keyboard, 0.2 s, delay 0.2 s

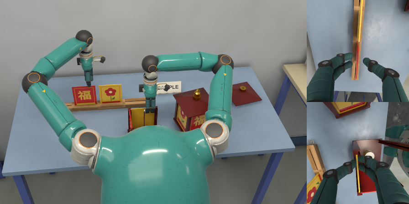R 17 1081 1116, 0 100 -8, 12 -8 -99, 0, tips 0 -9 144, 12 5 146, -12 5 146. L -267 1065 1280, 0 100 0, 15 0 -99, 24, tips 0 21 145, 12 -20 147, -12 -20 146. Base. Camera 1241, 2 68 73, 100 -3 0

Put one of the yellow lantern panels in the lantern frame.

R> thumb 0 -6 4 index 0 4 2 middle 0 5 3 L> f2 x1 thumb 0 -2 0 index 0 2 0 middle 0 1 0
